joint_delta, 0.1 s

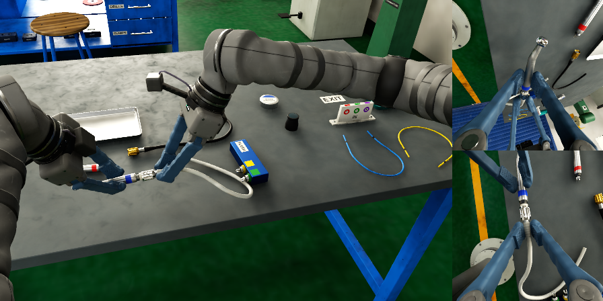R joints 66 36 -62 102 97 -93 34, 598 -82 103, 30 37 -88, 79 -62 0, 10. L joints 75 17 -68 61 -112 93 -121, 654 -7 101, -4 -55 -84, 75 -57 34, 13. Camera 206 290 588, 44 -64 -63, -80 -60 4

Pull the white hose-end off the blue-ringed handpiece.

R495518503519504501501490 L501501500498499500499487
